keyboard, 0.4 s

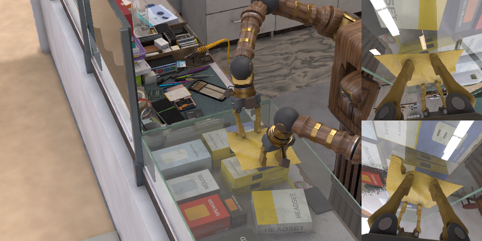R 163 1206 1514, 12 94 -32, 93 1 36, 37. L 214 1206 1376, -13 94 32, -93 0 -36, 37. Camera 1365, -3 61 79, 100 5 0

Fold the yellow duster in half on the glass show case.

R> d5 r2 w2 z9 L> d5 r2 w2 z9
